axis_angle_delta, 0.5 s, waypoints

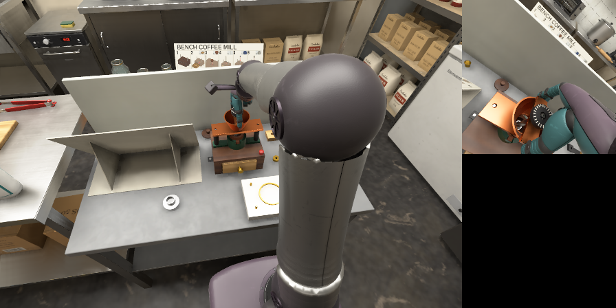R 598 29 989, 0 0 -100, 100 -1 0, 88, tips 15 -3 125, 24 100 126, 6 98 126, -10 41 57, -22 41 52. Base. Head -9 50. Camera 19 142 1482, 63 -10 -77, -15 -99 0

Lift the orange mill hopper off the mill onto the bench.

position: 0.0 0.0 7.8; rotation: -0.73 -0.19 0.65 0.1; gripper: 7.3; thumb: 0.1 3.3 0.0; index: -0.1 -1.3 0.3; middle: -0.1 -1.6 0.0; ring: -0.1 0.2 -0.2; little: 0.1 0.0 0.1
base: 0.0 0.0 0.0
head: 0.2 0.0
